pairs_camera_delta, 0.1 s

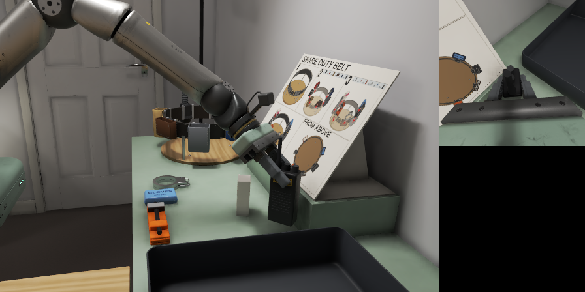R 140 64 756, 64 75 -17, -52 26 -81, 34. Camera 434, 2 -95 -32

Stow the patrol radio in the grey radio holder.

position x=-12 y=-49 z=+12 rotation rx=+0.1 ry=-2.4 rz=-0.8 grip=-10
